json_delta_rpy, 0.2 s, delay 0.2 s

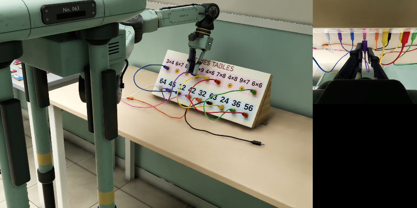R 785 53 172, -33 0 -94, -1 -100 0, 13. Base. Camera -420 -721 636, 71 57 -40, 64 -77 3

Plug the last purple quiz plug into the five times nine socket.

{"arm": {"position": {"x": 2.9, "y": 0.7, "z": -2.0}, "grip": 0.00}}
